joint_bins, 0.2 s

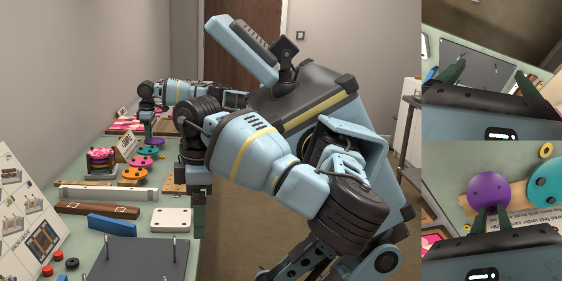R joints 111 62 -72 56 81 -95 1, 552 -600 54, -1 0 -100, 14 99 -1, 25. L joints 136 76 -80 118 106 -110 45, 401 384 202, 0 0 -100, 0 100 0, 110. Torso joints 353. Base. Camera 448 1102 604, -10 -94 -32, -100 10 2

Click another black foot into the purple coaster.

129 134 131 148 130 121 142 57 128 128 128 128 128 128 128 255 128 128 128 128
